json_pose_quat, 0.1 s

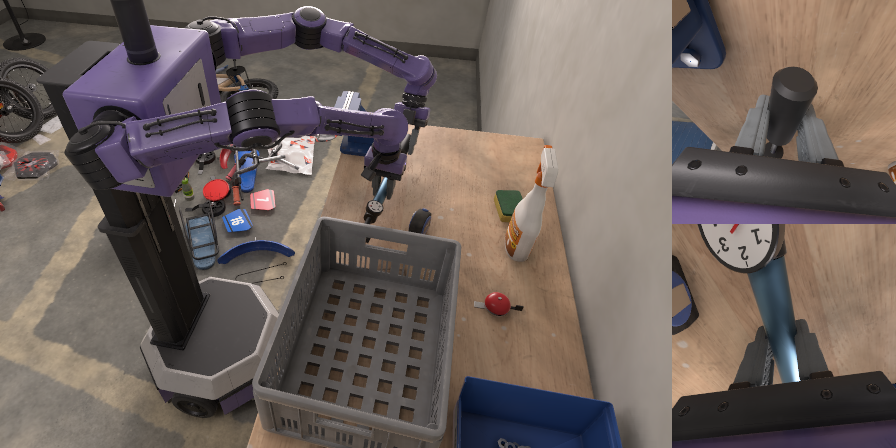R 581 71 940, 1 8 -100, -98 18 0, 26. L 616 271 939, -7 -41 -91, 99 -17 0, 32. Camera 636 -858 1742, -13 69 -71, 98 20 1
{"right": {"position": [0.581, 0.071, 0.940], "rotation": [0.031, -0.641, 0.766, 0.027], "gripper": 0.026}, "left": {"position": [0.616, 0.271, 0.939], "rotation": [0.138, 0.747, 0.629, -0.164], "gripper": 0.032}}

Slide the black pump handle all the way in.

{"right": {"position": [0.581, 0.072, 0.940], "rotation": [0.033, -0.641, 0.766, 0.028], "gripper": 0.000}, "left": {"position": [0.608, 0.230, 0.939], "rotation": [0.141, 0.747, 0.628, -0.166], "gripper": 0.022}}
